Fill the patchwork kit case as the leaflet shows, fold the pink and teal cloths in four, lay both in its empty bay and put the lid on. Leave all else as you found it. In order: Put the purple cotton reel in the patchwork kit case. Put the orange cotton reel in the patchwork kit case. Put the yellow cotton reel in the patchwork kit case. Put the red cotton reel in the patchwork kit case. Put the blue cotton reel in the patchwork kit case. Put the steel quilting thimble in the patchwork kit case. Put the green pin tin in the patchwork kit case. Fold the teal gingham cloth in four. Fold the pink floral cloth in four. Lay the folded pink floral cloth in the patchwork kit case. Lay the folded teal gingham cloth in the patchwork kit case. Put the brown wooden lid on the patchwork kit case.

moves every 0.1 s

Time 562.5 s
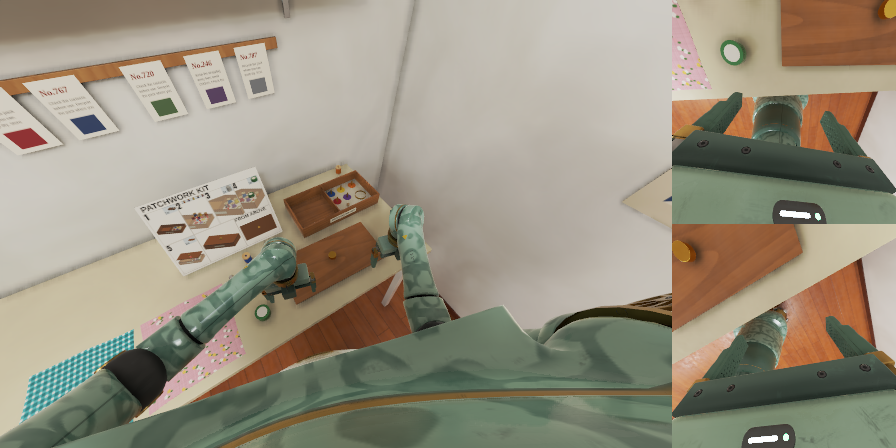C553 R542667339499600500596501527110e544613267 L466662309501600501596499528110e420604253 E485553

hold
hold
R502500500500498499500
R504500500500496497500
R506499500500493496500
R509499499501490494500e502501498
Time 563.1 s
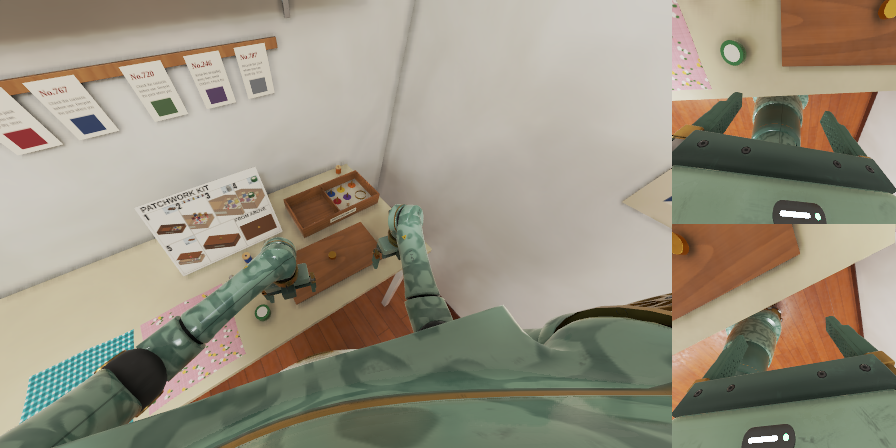C553 R544667339504600500594496534110e545613267 L466662309501600500596499528110e420604253 E485553

R511499500501487492500e502501497
R513498500500484491500e504501498
R515497501499481489500e506501499
R518496501498478487500e507501498
R520494501498475485500e508501497
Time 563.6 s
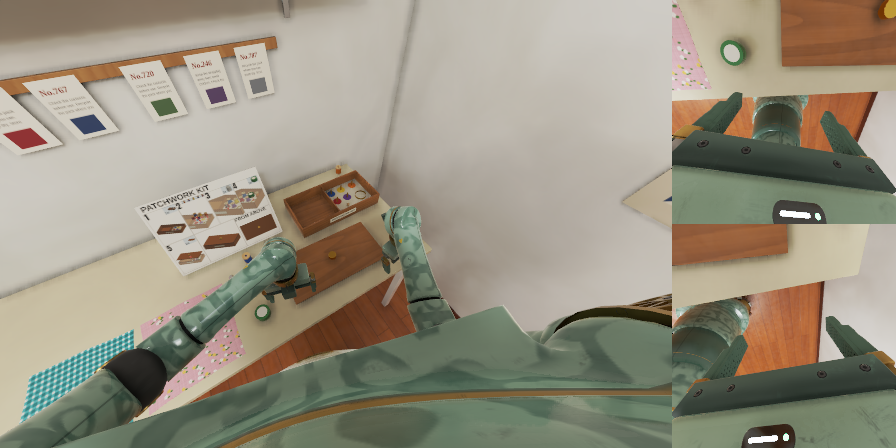C553 R552665340523597504575480564110e547613266 L466662309501600501596499528110e420604253 E485553

R520492501497473483500e508501496
R521491502495471481500e509502496
R522489503493469479500e510502497
R522486504491467477500e511501496
R521483505489467476500e512501496
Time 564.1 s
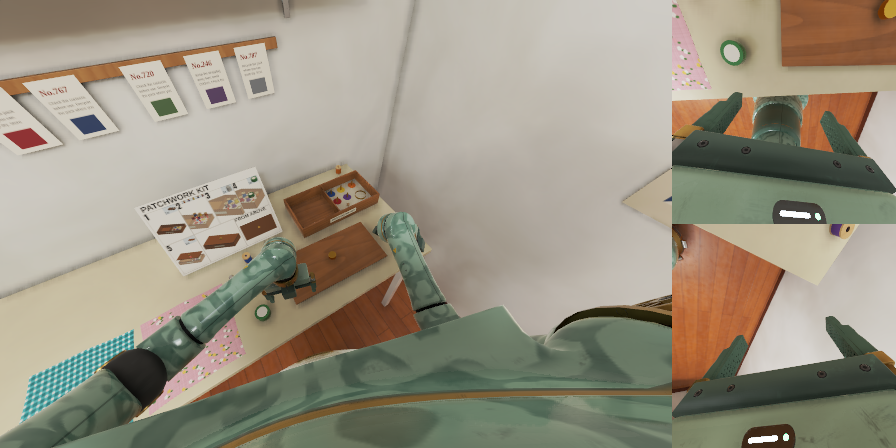C553 R563660341552584515519472594110e552614263 L466662309501600500596499528110e420604253 E485553

R519480505487466473500e513501496
R517477505484465471500e513501495
R514475505482465469500e514500494
R511473506480465466500e515500494
R506470505478467463500e515500493
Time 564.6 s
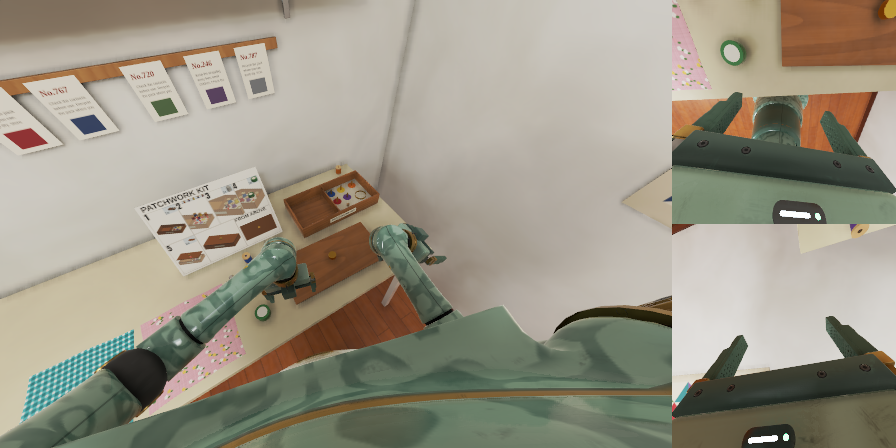C553 R571647345576554535452512587110e560614261 L466662309501600500596499528110e420604253 E485553

R501468505477468460500e515500493
R495465507476468455500e518499493
R486461510475466448500e521498494
R469454517476462438500e525496496
R448455524482459433500e527495501
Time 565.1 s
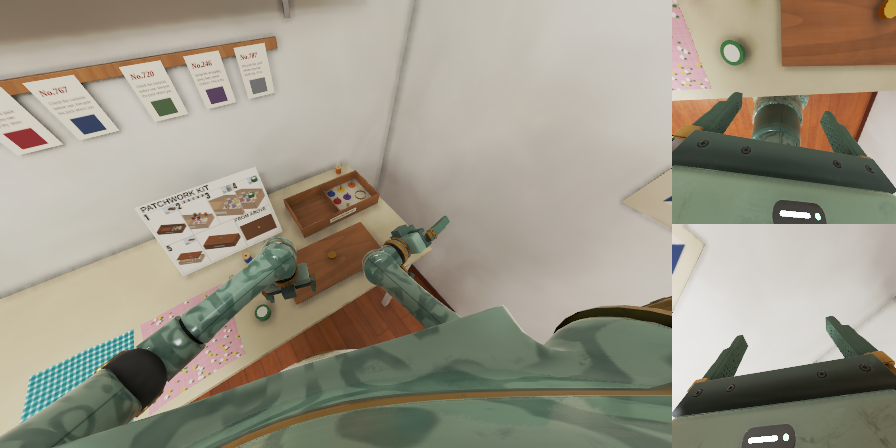C553 R562626351569502572465588532110e569614258 L466662309501600501596499528110e420604253 E485553

R434468527491458442500e525494506
R432487528498460461500e521493511
R436502527499461479500e517493514
R441512523496462489500e515493515
R444520517492463493500e514493515
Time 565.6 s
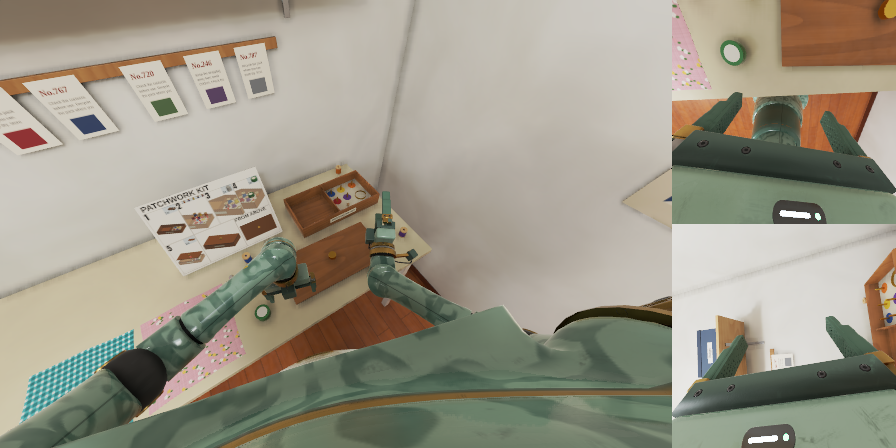C553 R529624364502483599501599516110e579611263 L466662309501600501596499528110e420604253 E485553

R446526509489464495500e513492516
R447527501488464494500e512492516
R449525494488465491500e512491517
R452522488489466488500e511491518
R456520483490467486500e509491519
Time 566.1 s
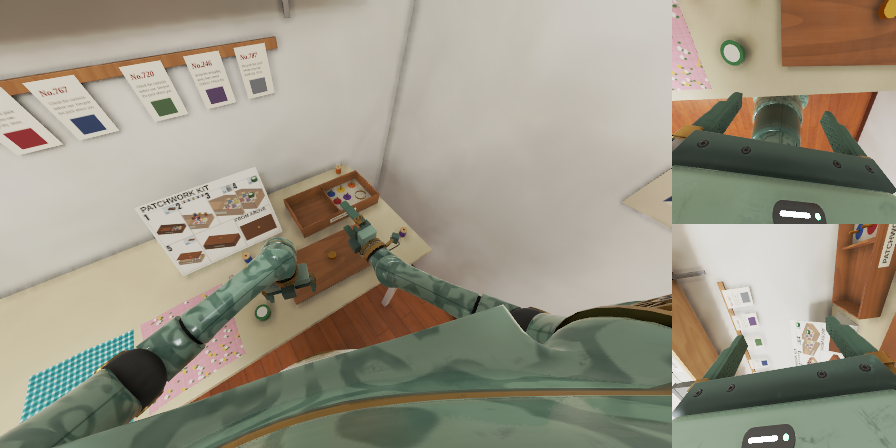C553 R502636362444507582513599501110e584607271 L466662309501600501596499528110e420604253 E485553

R463520478491468484500e508491518
R472522475491469481500
R482525473491472479500e508489518
R492527474491475479500e508488520
R503528476491478478500e507488518
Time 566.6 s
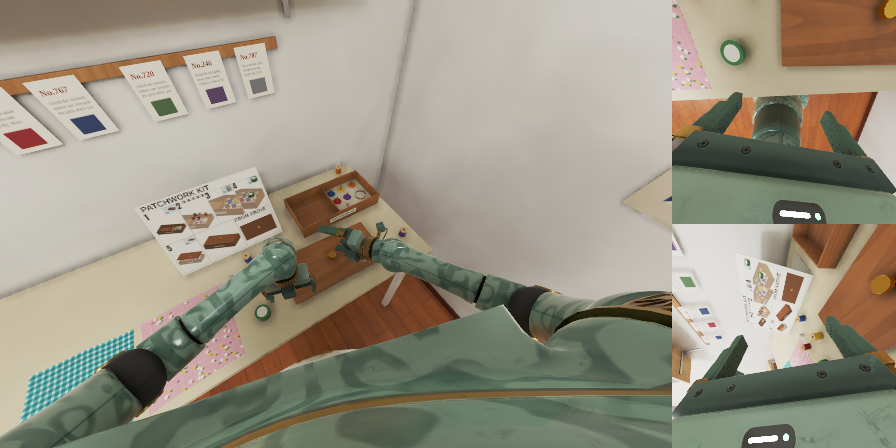C553 R492649349420541544547588502110e587602280 L466662309501600501596499528110e420604253 E485553

R512528477491479477500e506489516
R519527479492481476500e506489515
R526525483492484475500e505490514
R531522487493487475500e505490513
R535518491494489476500e505490512
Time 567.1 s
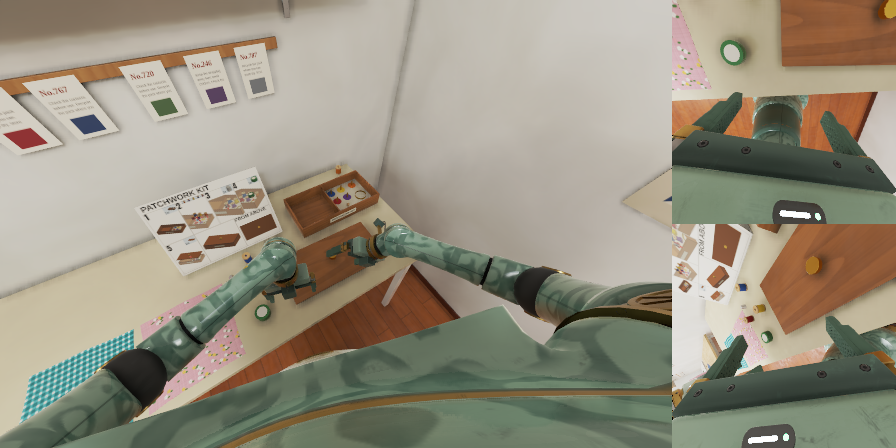C553 R504663339438577514578561511110e590597287 L466662309501600501596499528110e420604253 E485553

R537515493495490477500e504491511
R539512495495492478500e504491509
R539508498496493479500e503492509
R538506499497494480500e503492508
R536503501498496482500e503493507
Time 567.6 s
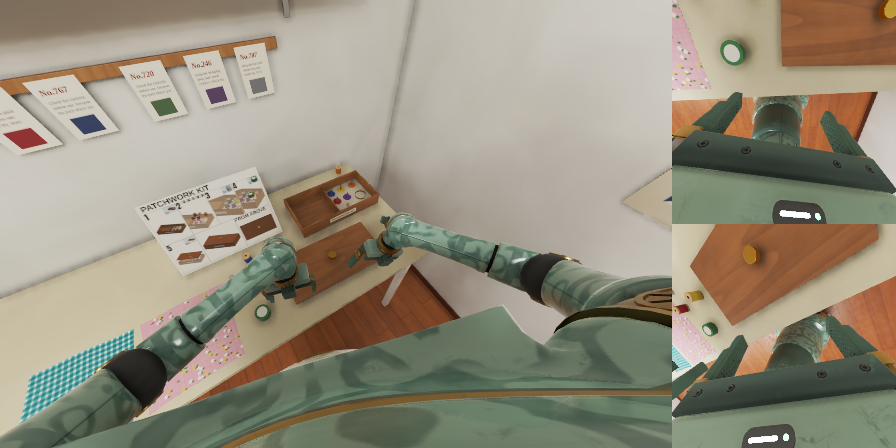C553 R524668337470595502593529521110e593593291 L466662309501600501596499528110e420604253 E485553

R533500502499497483500e502494506
R529499503499497485500e501495506
R526498503499497487500e501495505
R523498503499497489500e501496504
R519497503500498491500
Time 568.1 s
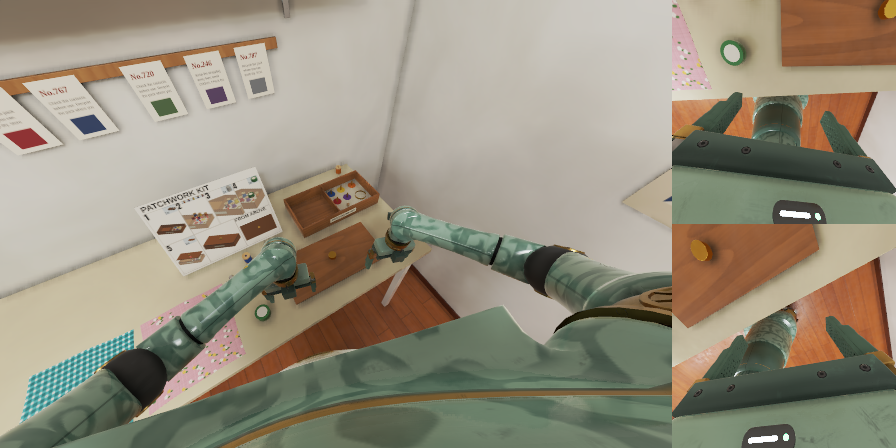C553 R538667339493600500596507526110e594590294 L466662309501600501596499528110e420604253 E485553

R514497502500499493500
R510498501500499495500
R506499500
R502499500500500499500
hold
hold
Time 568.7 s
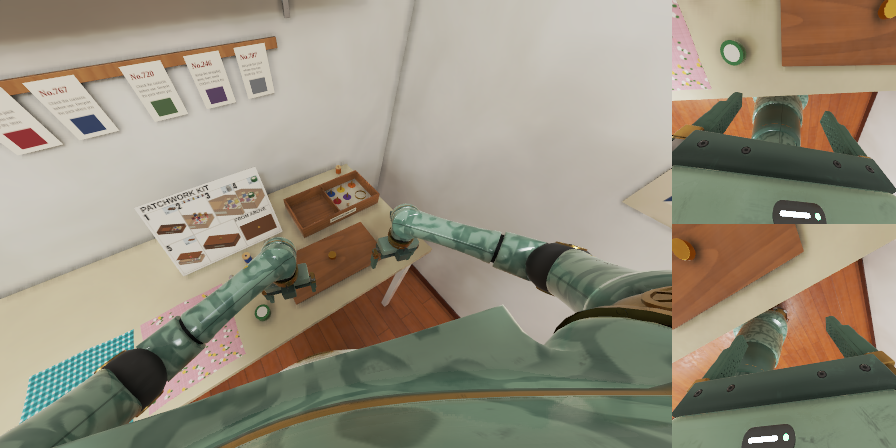C553 R542667339499600500596501527110e594589294 L466662309501600501596499528110e420604253 E485553

hold
L500499499
hold
R500499500e501503500 Le499503500
Re502505500 Le499506501
Re503506501 L500499500e498508502
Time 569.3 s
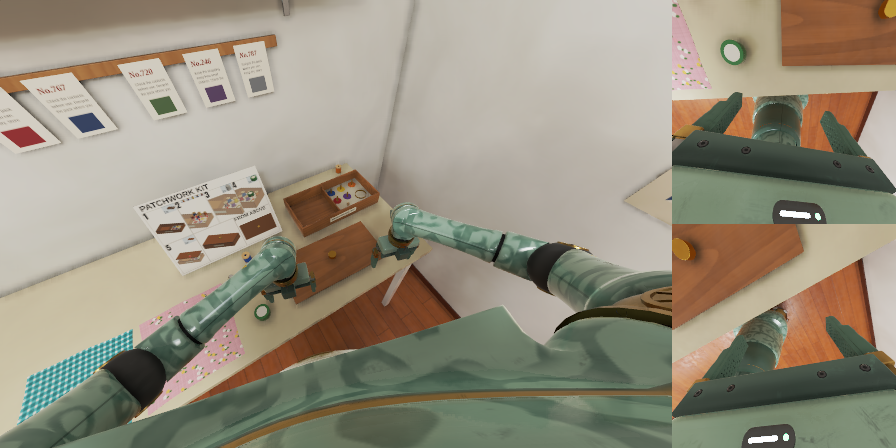C553 R542664339499600500596501527110e595588294 L466660309501600501596499528110e419604253 E485553

Re504505502 Le498509502
Re504506502 Le498510502
Re505508502 Le498512502
Re505509503 Le497513503
Re506510503 Le497514504
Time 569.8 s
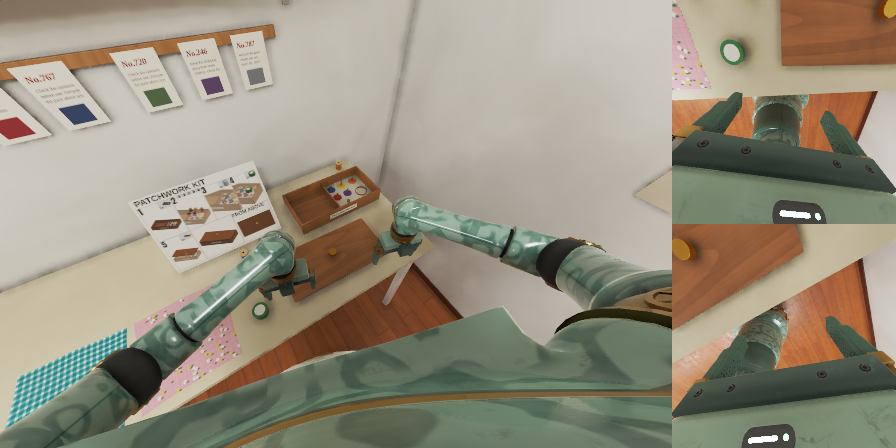C553 R542658339499600500596501527110e597585295 L467654308501600501596499528110e418602253 E485553

R500499500e506510504 Le497515505
Re506511504 L500499501e497516506
Re506512505 Le497517507
Re506512505 Le497517508
Re506512505 Le496517509
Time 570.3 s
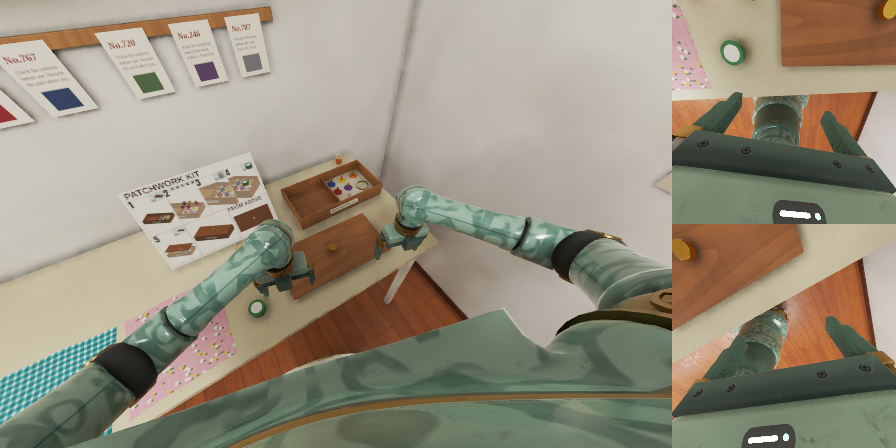C553 R543647337499600500596501527110e601581296 L467643307501600501596499528110e417600255 E485553

R500499500e505512505 Le495515510
Re505512505 Le494514511
Re505511506 L500499500e493512513
Re505512506 Le492511514
Re504512506 Le491510515
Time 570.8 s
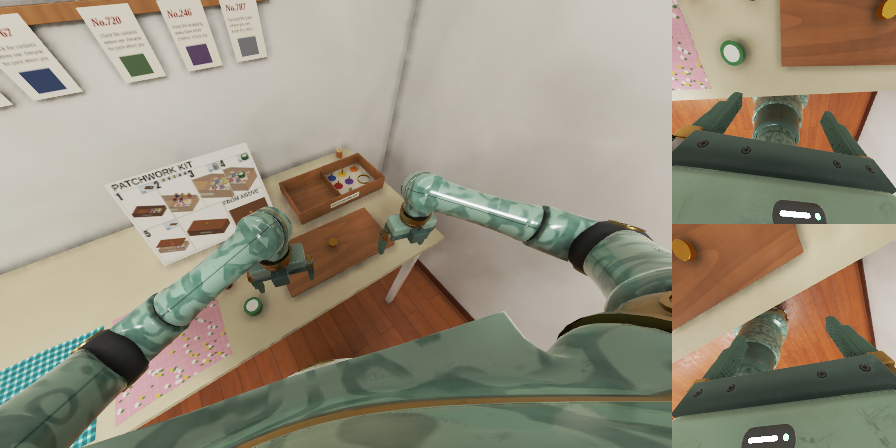C553 R543636335499600500596501527110e604575297 L467632305501600501596499527110e414596259 E485553

R500500500e504512506 Le491508516
Re504511506 L500500500e490506517
Re504511506 Le490505517
Re503511507 Le490504517
Re503511507 Le490503518
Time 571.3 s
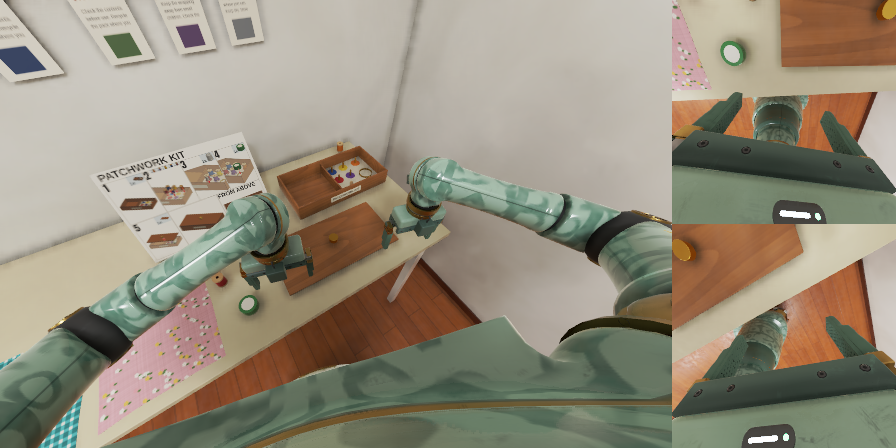C553 R544625333499600500596501527110e607570297 L468621303501600501596499527110e410588265 E485553

Re503510507 Le491502518
R500500500e503510507 Le492502517
Re503510507 Le492502517
Re503511507 L500500500e493502517
Re502511507 Le493502516
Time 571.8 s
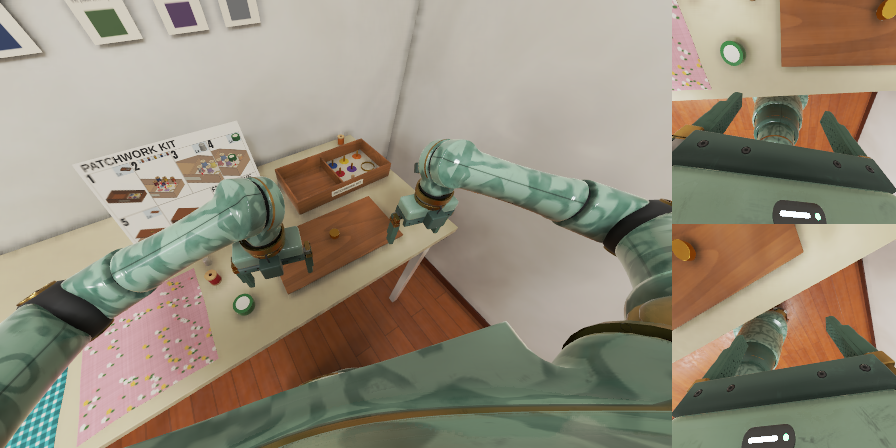C553 R545614330499600500596501527110e609565298 L469609300501600501596499527110e406578271 E485553

R500500500e502508506 Le495501513
Re501506505 L500500500e496501510
Re501505504 Le497500508
Re501505503 Le497501507
R501501500
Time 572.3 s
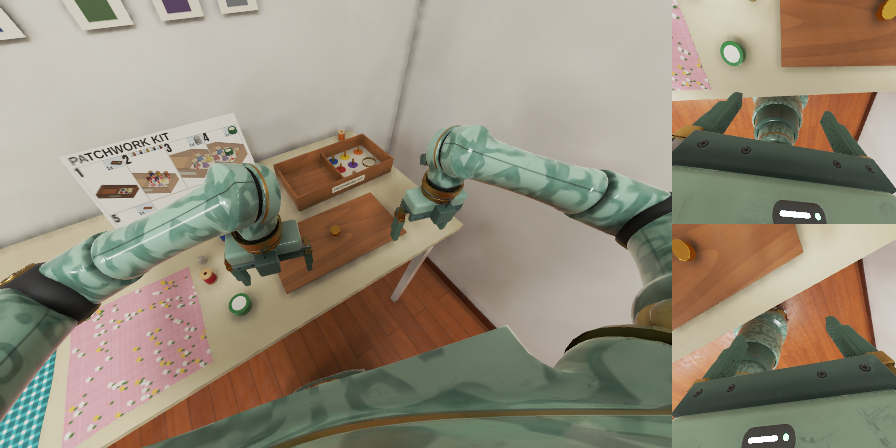C553 R545607328499600500596501527110e611561298 L470603298501600500596499527110e405572275 E485553

Re500503502 Le499501503
L500501499
L500501499
hold
hold
hold
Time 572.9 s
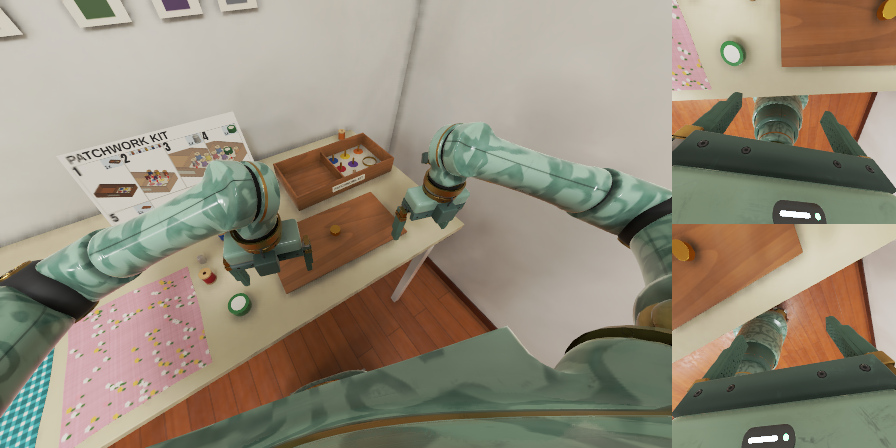C553 R546607328499600500596501527110e611561298 L470602298501600500596499527110e404572275 E485553

E490494
E465480
E435463
E413451
E413451
